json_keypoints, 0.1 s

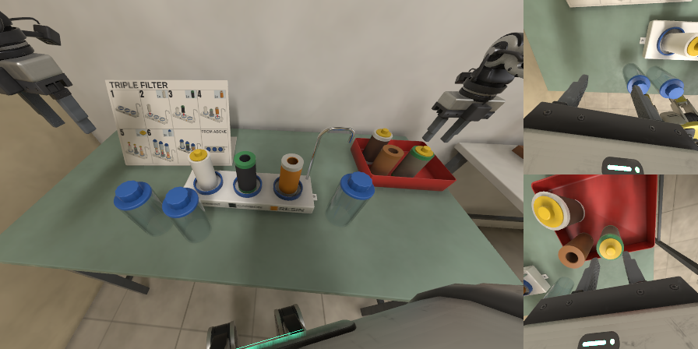R 424 -606 186, 0 0 -100, -29 -96 0, 42. L 518 307 292, 0 0 -100, -46 -89 0, 77. Base. Head -12 48. Camera 117 -17 491, 66 -14 -74, -21 -98 0
{"right": {"points": [424.3, -606.9, 306.2, 432.8, -576.8, 186.2, 415.0, -636.1, 186.1]}, "left": {"points": [518.2, 306.9, 412.1, 495.2, 264.0, 292.1, 540.5, 350.3, 292.1]}, "base": [0.0, 0.0, 0.000], "head": [-0.210, 0.836]}

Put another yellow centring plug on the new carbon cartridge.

{"right": {"points": [424.0, -606.2, 300.2, 433.2, -576.2, 180.3, 415.4, -635.6, 180.1]}, "left": {"points": [518.1, 307.1, 412.2, 495.1, 264.1, 292.2, 540.4, 350.4, 292.2]}}
